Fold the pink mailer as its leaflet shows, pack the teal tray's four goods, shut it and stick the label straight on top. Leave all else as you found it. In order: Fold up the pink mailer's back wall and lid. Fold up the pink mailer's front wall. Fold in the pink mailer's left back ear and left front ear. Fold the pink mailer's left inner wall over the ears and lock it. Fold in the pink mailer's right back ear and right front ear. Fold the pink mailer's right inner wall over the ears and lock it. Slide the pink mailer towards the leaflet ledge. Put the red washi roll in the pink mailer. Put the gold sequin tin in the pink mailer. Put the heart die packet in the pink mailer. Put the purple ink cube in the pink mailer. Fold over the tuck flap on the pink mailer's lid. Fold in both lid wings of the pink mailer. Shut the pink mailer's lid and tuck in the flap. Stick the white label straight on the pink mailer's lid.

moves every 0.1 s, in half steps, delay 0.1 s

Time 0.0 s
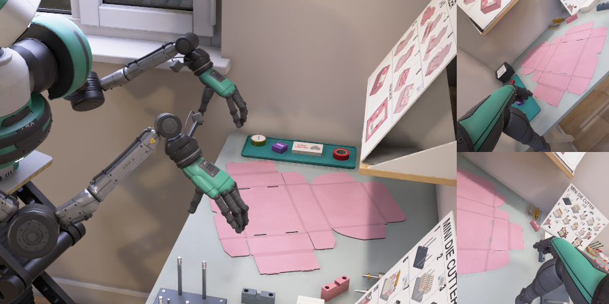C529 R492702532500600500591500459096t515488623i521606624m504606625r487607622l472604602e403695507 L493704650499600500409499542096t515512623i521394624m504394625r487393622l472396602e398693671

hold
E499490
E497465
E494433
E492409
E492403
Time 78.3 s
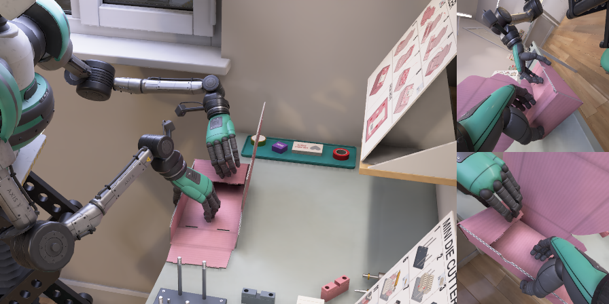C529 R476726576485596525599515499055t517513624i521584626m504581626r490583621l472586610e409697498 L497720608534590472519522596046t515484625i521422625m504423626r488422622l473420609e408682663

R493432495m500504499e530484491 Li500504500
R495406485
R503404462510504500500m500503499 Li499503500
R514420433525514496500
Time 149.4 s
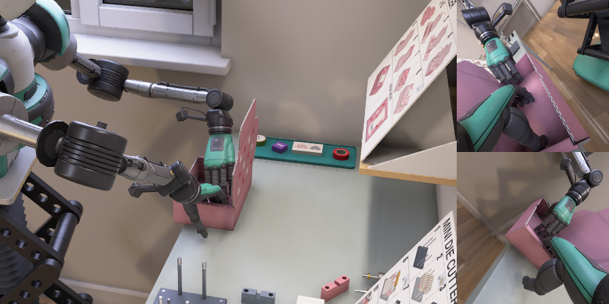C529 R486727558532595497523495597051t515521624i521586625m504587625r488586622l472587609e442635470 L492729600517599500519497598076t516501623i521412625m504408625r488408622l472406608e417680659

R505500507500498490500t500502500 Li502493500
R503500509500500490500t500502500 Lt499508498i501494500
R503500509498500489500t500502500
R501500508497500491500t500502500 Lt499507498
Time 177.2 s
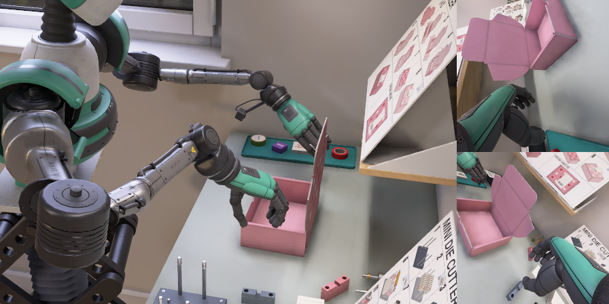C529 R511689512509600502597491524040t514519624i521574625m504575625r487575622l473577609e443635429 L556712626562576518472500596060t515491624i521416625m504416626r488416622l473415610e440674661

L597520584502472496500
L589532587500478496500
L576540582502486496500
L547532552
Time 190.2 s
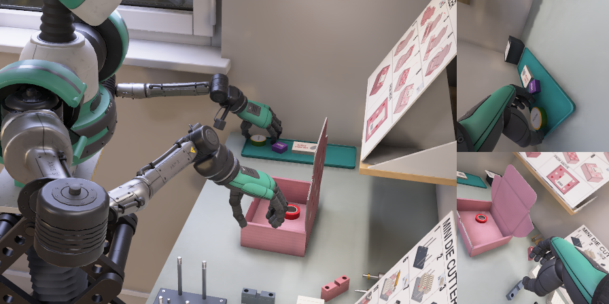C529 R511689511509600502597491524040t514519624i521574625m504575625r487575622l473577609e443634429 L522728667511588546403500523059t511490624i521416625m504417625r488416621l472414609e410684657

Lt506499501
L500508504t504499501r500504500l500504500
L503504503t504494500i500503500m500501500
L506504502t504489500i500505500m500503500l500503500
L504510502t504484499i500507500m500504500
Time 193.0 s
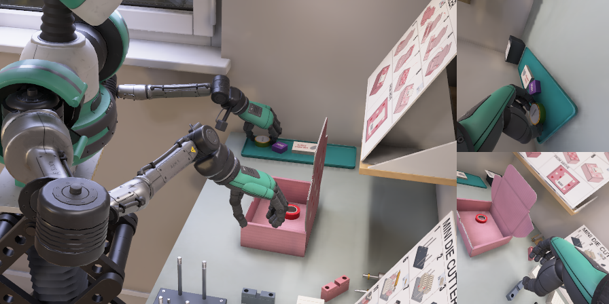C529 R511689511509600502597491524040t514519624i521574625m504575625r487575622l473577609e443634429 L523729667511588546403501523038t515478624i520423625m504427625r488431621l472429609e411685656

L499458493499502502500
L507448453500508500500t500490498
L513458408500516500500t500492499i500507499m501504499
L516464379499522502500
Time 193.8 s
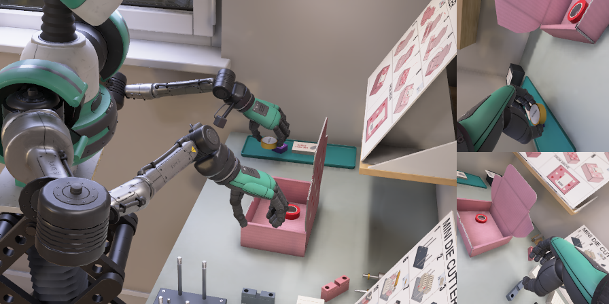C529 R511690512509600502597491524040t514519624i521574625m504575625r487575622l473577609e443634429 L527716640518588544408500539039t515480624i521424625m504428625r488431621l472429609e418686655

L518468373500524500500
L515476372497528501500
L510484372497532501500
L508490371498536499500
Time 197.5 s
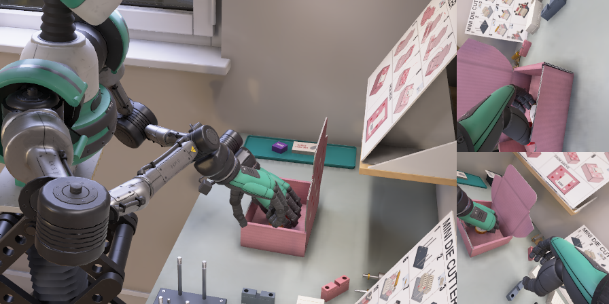C529 R511689512509600502597491524040t514519624i521574625m504575625r487575622l473577609e443634429 L528728564536588530437500577049t515485625i520421625m504423625r488424622l472421610e437698629

Lt500517500i501473495m500482500r500485500l500486495
Lt500515499i501479494m500485500r500486500l500489495
Li500497500r500490500l500493497
Li500507503l500496498
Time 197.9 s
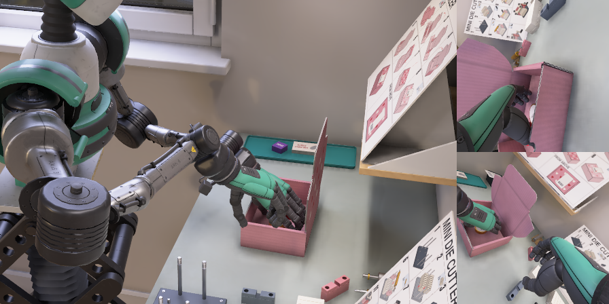C529 R511690512509600502597491524040t514519624i521574625m504575625r487575622l473577609e443634429 L528728564536588530437499577096t515509624i521386620m504398625r487399622l472399604e437698628

Li500510504
L500486500i500505502
L500464500
L500432506
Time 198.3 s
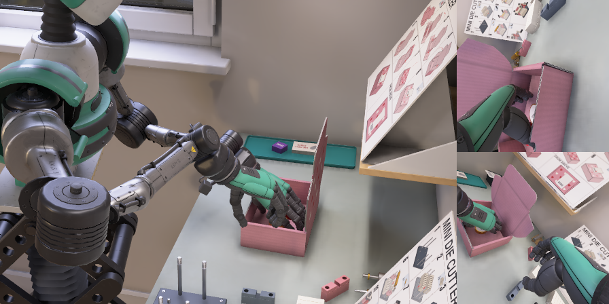C529 R511689512509600502597491524040t514519624i521574625m504575625r487575622l473577609e443634429 L528728564536588530437499577096t515510624i521398625m504397625r487396622l472399604e438698628

L494404519
L499408549497494501500
L514444590494486504500e497488538
L530478625493480506500
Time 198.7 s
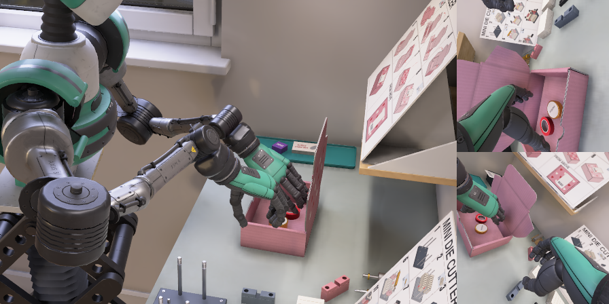C529 R511689511509600502597491524040t514519624i521574625m504575625r487575622l473577609e443634429 L527710571535589530435500576096t515510624i521397625m504396625r487396622l472399604e440695633

L535492638493478506500
L535490638494478504500
L534490636494478504500
L538496633493478506500
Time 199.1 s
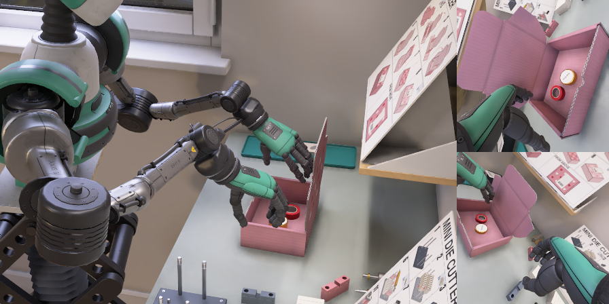C529 R511689512509600502597491524040t514519624i521574625m504575625r487575622l473577609e443634429 L533709594528591530426501567096t515510624i521397625m504396625r487396622l472399604e437692642

L545508631493476506500
L549516631493476506500
L549518631493476506500
L550518629491476505500
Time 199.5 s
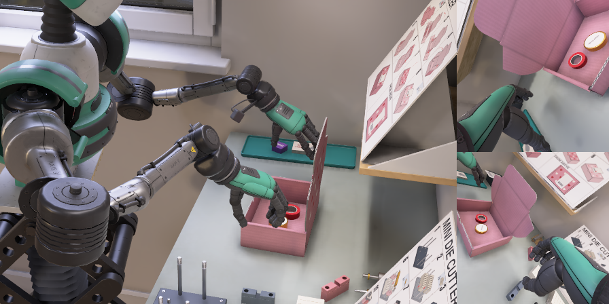C529 R511689512509600502597491524040t514519624i521574625m504575625r487575622l473577609e443634429 L543711624518594529415501553096t515510624i521397625m504396625r487396622l472399604e438687650

L550518629492474503500
L551526626494478504500
L556538619497484503500
L547536589497492501500
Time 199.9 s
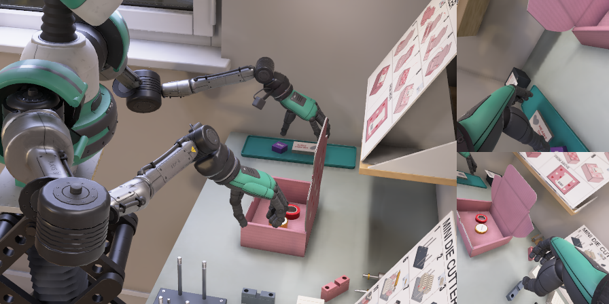C529 R511689512509600502597491524040t514519624i521574625m504575625r487575622l473577609e443634429 L551715647511596526408500540096t515510624i521397625m504396625r487396622l472399604e443683651

L525522545
hold
L499500497503500499500
L499498497
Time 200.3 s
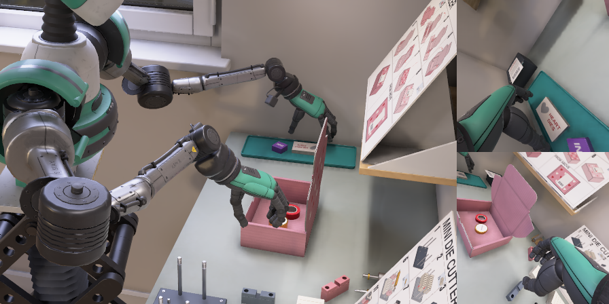C529 R511690512508600502597491524040t514519624i521574625m504575625r487575622l473577609e443634429 L558720659509596525407500536096t515510624i521397625m504396625r487396622l472399604e448681651

hold
hold
hold
L498512499t500501500i500499500m500499500r500499500
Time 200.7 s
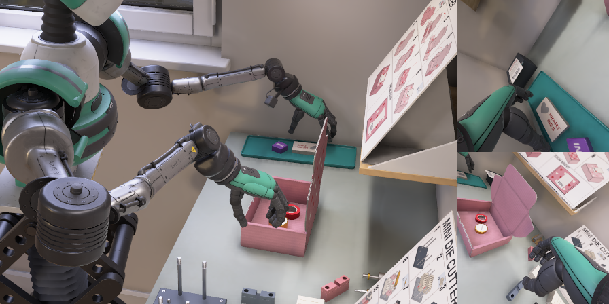C529 R511690512509600502597491524040t514519624i521574625m504575625r487575622l473577609e443634429 L558719658510596526407500536096t515510624i521397625m504396625r487396622l472399604e448681651

L494526498
L494538498m500499500
L498536499
L500532500
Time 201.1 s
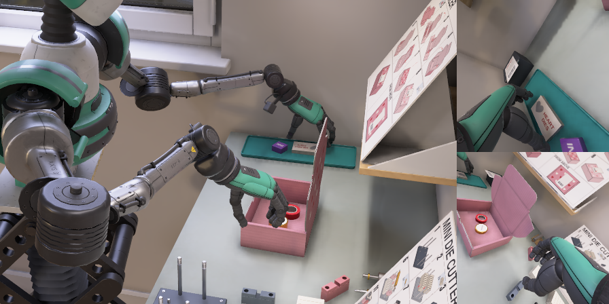C529 R511689512509600502597491524040t514519624i521574625m504575625r487575622l473577609e443634429 L557725658510596526407500536096t515511623i521397625m504396625r487395622l472399604e447682650

L500526500
hold
hold
L500500500
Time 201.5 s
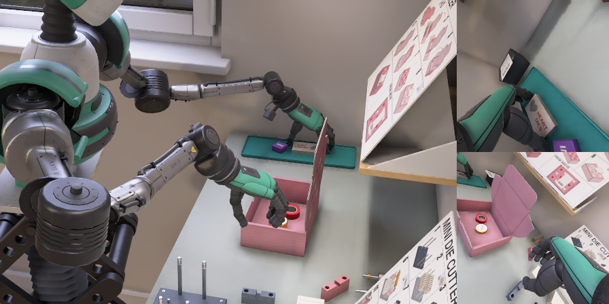C529 R511689512509600502597491524040t514519624i521574625m504575625r487575622l473577609e443634429 L557729658510596526407500536096t515511623i521397625m504395625r487395622l472399604e447683649

hold
hold
Lt500492501i500504500m500505500r500504500l500505502
Li500504500
Lt500493501i500502500m500505500r500504500l500505502
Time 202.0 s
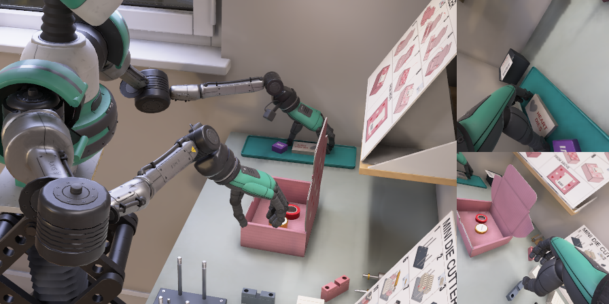C529 R511689512509600502597491524040t514519624i521574625m504575625r487575622l473577609e443634429 L557729658510596526407500536096t515509624i521399626m504397625r487396622l472401605e447683649

Lt500501500i500494498m500505500r500504500l500506502
Lt500501500m500505500r500504500l499506501
Lm500505500r500504500l499504500
Lt500499500m500505500r500504500l499500499
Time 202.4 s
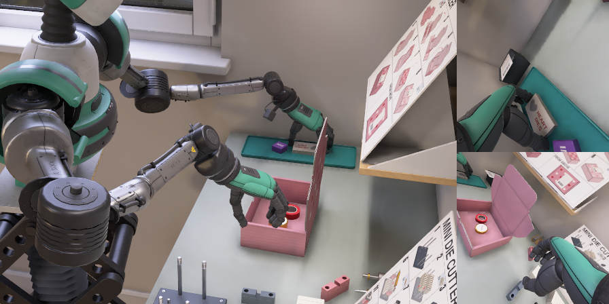C529 R511689512509600502597491524040t514519624i521574625m504575625r487575622l473577609e443634429 L557729658510596526407500536088t515506624i521401626m504404625r488402622l473414610e447683649

Lm500505500r500504500l499498499
Lm500505500r500504500l499497498
Lt500495501i500498500m501500500r500501500l499488496
Lt500488502i500501500m500500499
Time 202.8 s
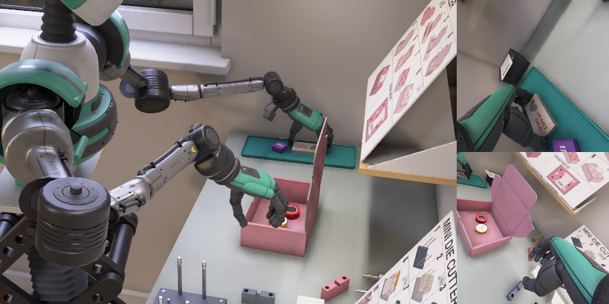C529 R511689512509600502597491524040t514519624i521574625m504575625r487575622l473577609e443634429 L557729658510596526407500536087t515506624i521400626m504409625r488407622l473417611e447683649

Lt500483502i500505501m500502500
Lt500486501m500506500
Lt500489501i500505501m500509500r500501500
Lm500510500l499497499
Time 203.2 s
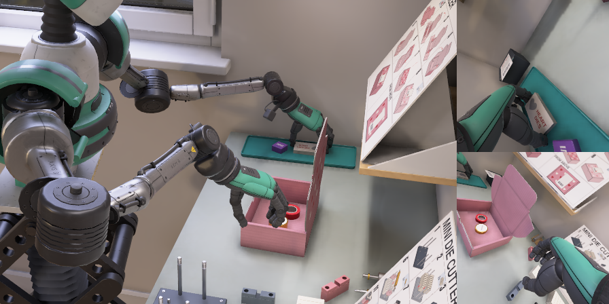C529 R511689512509600502597491524040t514519624i521574625m504575625r487575622l473577609e443634429 L557729658510596526407500536081t515499625i521401626m504405625r488407622l473409609e447683649

hold
hold
hold
L498486499
L498460499
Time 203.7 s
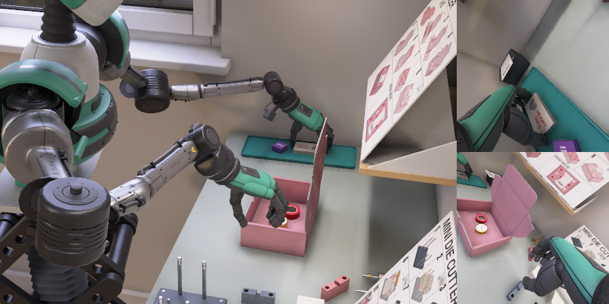C529 R511689512509600502597491524040t514519624i521574625m504575625r487575622l473577609e443634429 L557729658510596526407500536081t515500625i521402626m504406625r488407622l472408608e447683649

L489444474e490502502
L472448427
L455460386
L449464374
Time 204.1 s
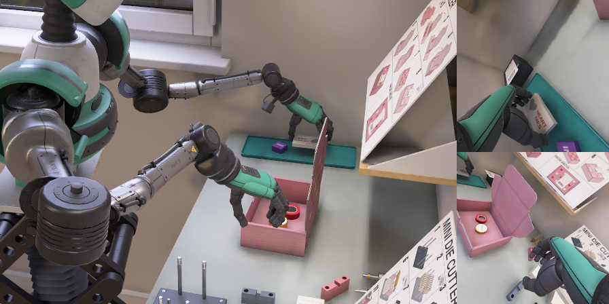C529 R511689512509600502597491524040t514519624i521574625m504575625r487575622l473577609e443634429 L555721652510596526407500536081t515500625i521403626m504406625r488408622l472408608e445684649

L448464372
L449466372
L452468371
L452472371499502502500
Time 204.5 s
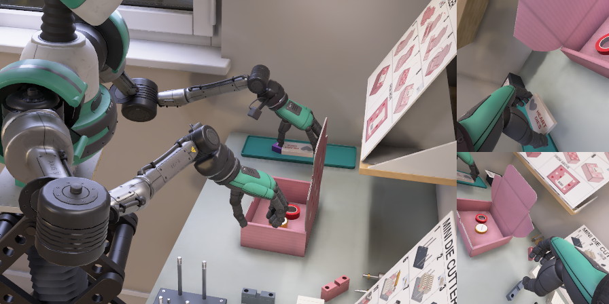C529 R511690512508600502597491524040t514519624i521574625m504575625r487575622l473577609e443634429 L544713627510596526407500536081t515500625i521403626m504406625r488408622l472408608e439689646

L455476369
L461482366
L466492364
L468500365
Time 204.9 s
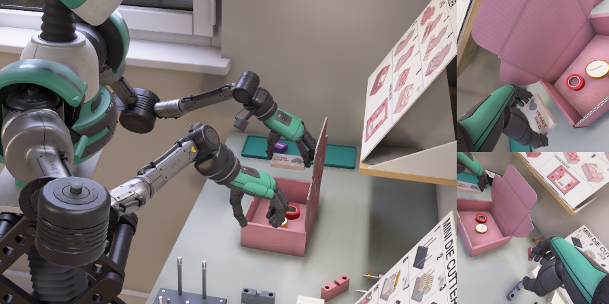C529 R511689512509600502597491524040t514519624i521574625m504575625r487575622l473577609e443634429 L534708598510596526407500537081t515500625i521403626m504406625r488408622l472408608e442694634

L468506365
L468508365
L468510363499502502500
L468510363e539492443
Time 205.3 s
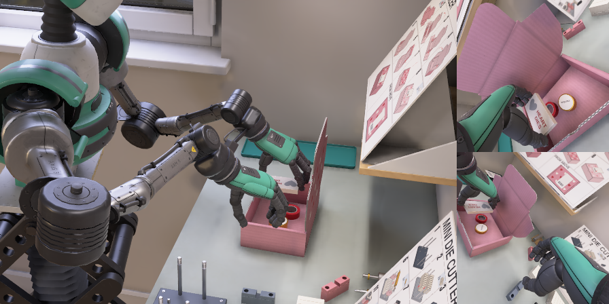C529 R511689512509600502597491524040t514519624i521574625m504575625r487575622l473577609e443634429 L529709574510596526407500537081t515500625i521403626m504406625r488408622l472408608e445697623

L476506392e547482472
L488504447e531484493
L496502488e509496499
Lt499489501
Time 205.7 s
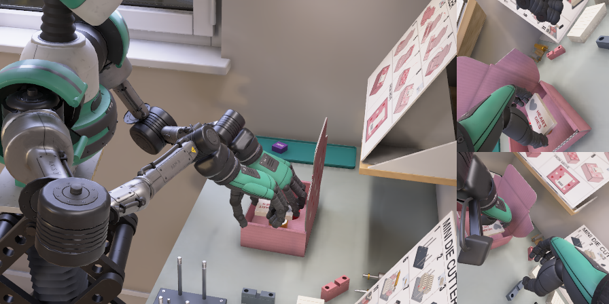C529 R511690511509600502597491524040t514519624i521574625m504575625r487575622l473577609e443634429 L524710553510596526407500537081t515500625i521403626m504406625r488408622l472408608e452695615

hold
hold
hold
L502524501
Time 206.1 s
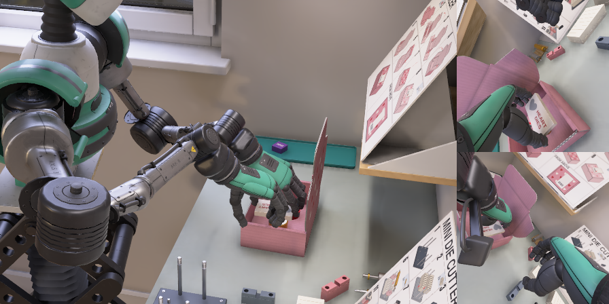C529 R511689512509600502597491524040t514519624i521574625m504575625r487575622l473577609e443634429 L524710553510596526407500538081t515501625i521403626m504406625r488408622l472408608e452695615

L504548502
L503564503500502500500
L504560502
L500548500
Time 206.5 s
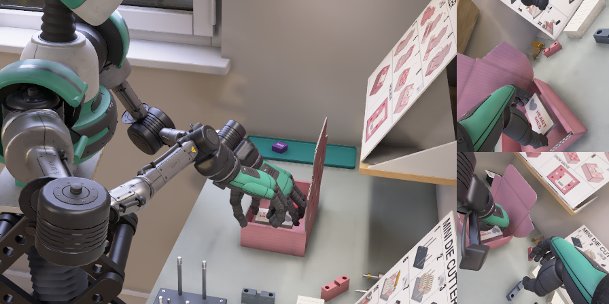C529 R511689512509600502597491524040t514519624i521574625m504575625r487575622l473577609e443634429 L524718553510596526407499538081t515501625i521403626m504406625r488408622l472408608e449696617

L500532500
L500522500
L500520500
hold
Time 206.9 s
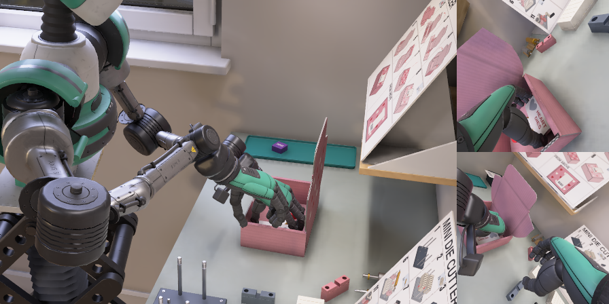C529 R511689512509600502597491524040t514519624i521574625m504575625r487575622l473577609e443634429 L524726553510596525408500538081t515501625i521403626m504406625r488408622l472408608e447697617

hold
L500500500
hold
hold
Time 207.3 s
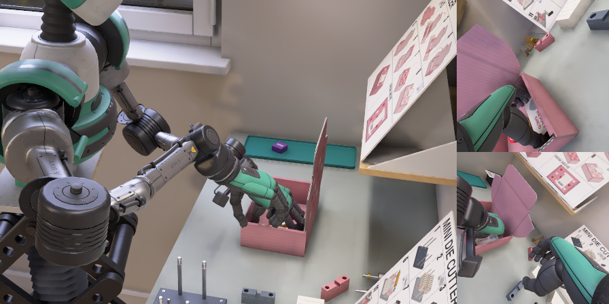C529 R511689512509600502597491524040t514519624i521574625m504575625r487575622l473577609e443634429 L524728553510596525408500538081t515501625i521403626m504406625r488408622l472408608e446697617

Lt499495500i500502500m500504500
Lt500499500i500501500m500501500l500499500
Lt500501500i500499500m500499500r500499500
Lt500501501i500498500m500498500r500498500l500498499
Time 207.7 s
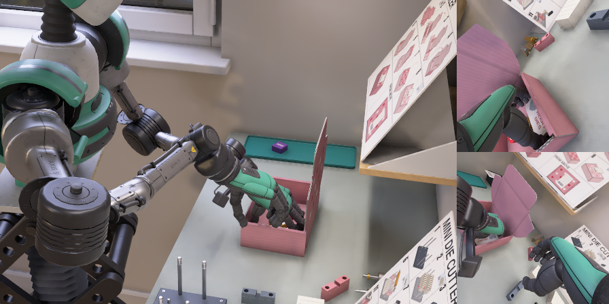C529 R511689512509600502597491524040t514519624i521574625m504575625r487575622l473577609e443634429 L524728553510596525408500538083t515502625i521403626m504406625r488408622l472407608e446697617

Lt500501501i500497500m500498500r500497500l500498499
Lt500501500m500498500r500497500l500498499
Lt500501500m500495500r500495500l500497499
Lt500502499m500495500r500494500l500494497
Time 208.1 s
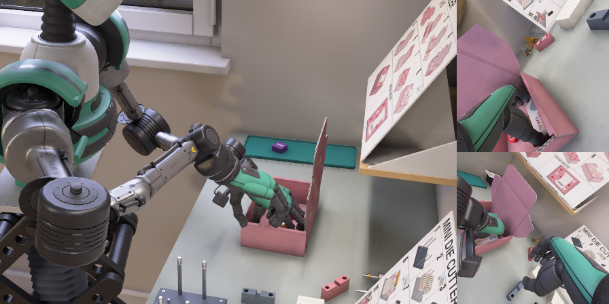C529 R511689512509600502597491524040t514519624i521574625m504575625r487575622l473577609e443634429 L524728553510596525408500538087t515504625i521400626m504403625r488404622l472405607e446697617

L499486502t500503499
L499466502
L500434506
L501404513r500499500
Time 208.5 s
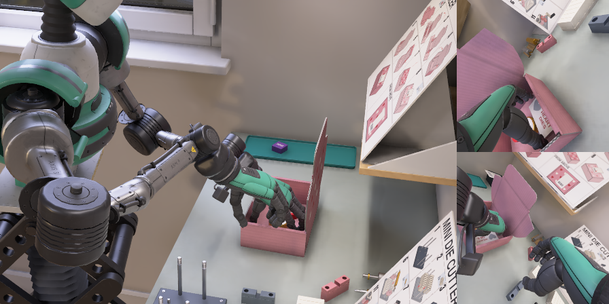C529 R511690512509600502597491524040t514519624i521574625m504575625r487575622l473577609e443634429 L524721554510596525408500538092t515507624i521401626m504399625r488399622l473403606e448697617

L500408515i500498499e529484503
L501448509
L500486504
hold
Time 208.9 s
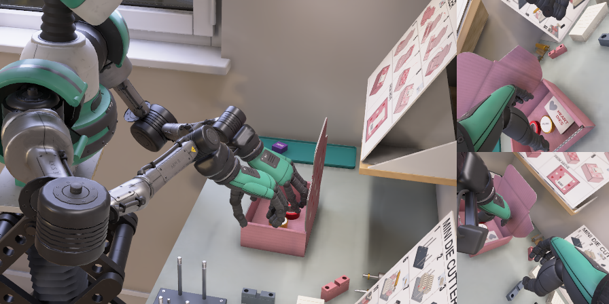C529 R511689512509600502597491524040t514519624i521574625m504575625r487575622l473577609e443634429 L524710556510596525408500538091t515507624i521403627m504399625r487398622l473403606e452694618

hold
L505498550500502500500t500497500m500503500r500502500l499504502
L510496600t500491500i500501499m500508500r500508500l500509503
L514496632500502500500t500488500i500505499m500512500r500511500l500512503
L514496632500504500500t500489500m500512500r500511500l500508501
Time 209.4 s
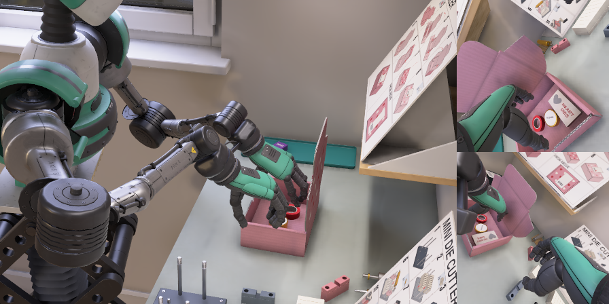C529 R511690511509600502597491524040t514519624i521574625m504575625r487575622l473577609e443634429 L526709565510596525408500539084t515503625i520405627m504403625r488401622l472407608e449694625

L515494630t500489500i501502498m500512500r500511500l500505500
L514494627501502498500t500496500i501505499m500505500r500510500
L514494627501502498500t500497500i500509500m500505500r500505500
L513496629500504500500t500497500i500510500r500503500
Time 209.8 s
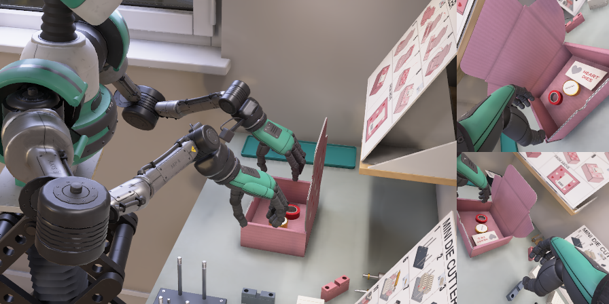C529 R511689512509600502597491524040t514519624i521574625m504575625r487575622l473577609e443634429 L529708591511596525409500541061t515490625i521410626m504417625r488416622l473417609e442690642

L518502629500504500500i500503500m500503500
L518512627502504501500t500501500m500501500
L521520626502504501500t500496500i500502500m500502500
L521522626500504500500t500498500i500502500m500501500
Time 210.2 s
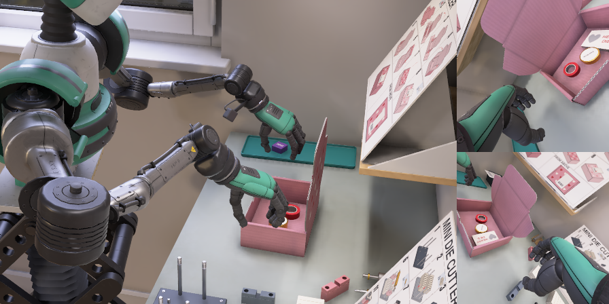C529 R511689512509600502597491524040t514519624i521574625m504575625r487575622l473577609e443634429 L532710620512596525410500544054t515488625i521417626m504420625r488419622l473417609e432681658

L521522626500504500500t500497500
L517524624501504498500t500501500i500501500m500499500
L508532620t500501500
L497540610500502500500
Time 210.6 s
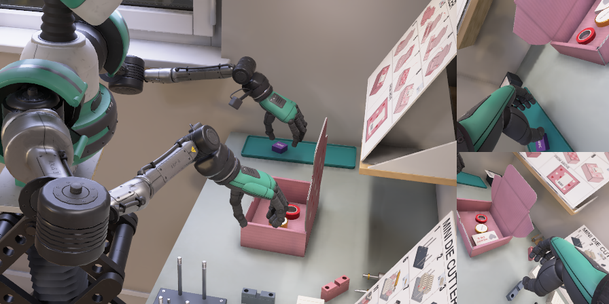C529 R511689512509600502597491524040t514519624i521574625m504575625r487575622l473577609e443634429 L536714642512596524411500546050t515486625i521420626m504421625r488419622l473417609e429676663

L494530571
hold
L499502502
hold
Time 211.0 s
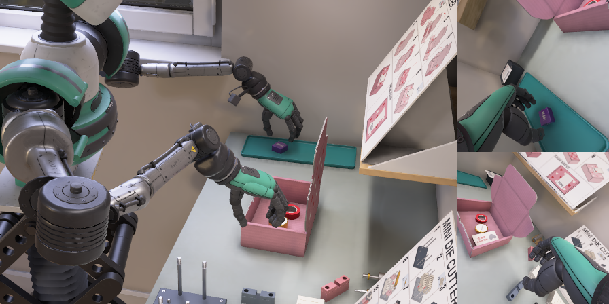C529 R511689512509600502597491524040t514519624i521574625m504575625r487575622l473577609e443634429 L536720657513596524412500547051t515486625i521420626m504420625r488419622l473417609e426674666

hold
hold
L501514498
L503528499
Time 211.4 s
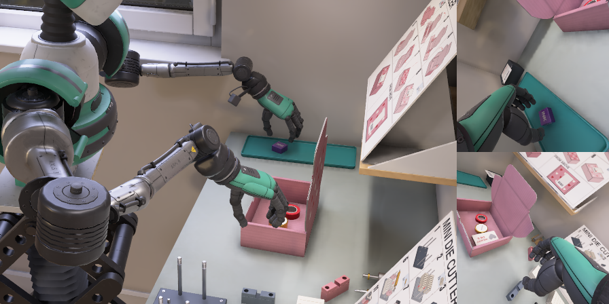C529 R511689512509600502597491524040t514519624i521574625m504575625r487575622l473577609e443634429 L536721657513596524412500547051t515486625i521420626m504420625r488419622l473417609e426674665

L503536499
L502534501
L500532500
L498526499
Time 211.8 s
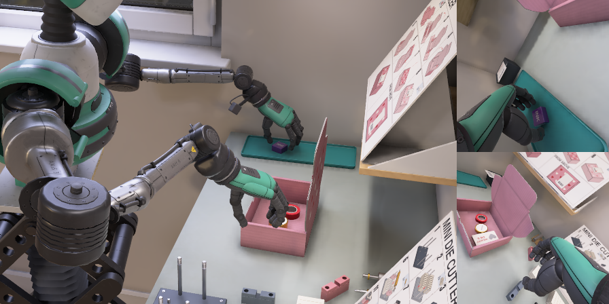C529 R511690512509600502597491524040t514519624i521574625m504575625r487575622l473577609e443634429 L536728657513596524412500547051t515486625i521420626m504420625r488419622l473417609e427676664

hold
L497506501
hold
hold
Lt500495500i500505500m500505500r500505500l500505500
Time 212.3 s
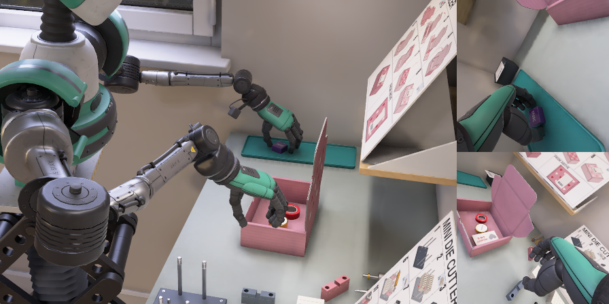C529 R511689512509600502597491524040t514519624i521574625m504575625r487575622l473577609e443634429 L536729657513596524412501547051t515486625i521420626m504420625r488419622l473417609e426677663

hold
Lt500495500i500505500m500505500r500505500l500505500
Lt500496500i501506500m500505500r500506500l500505500
Lt500496500m500505500r500506500l500505500
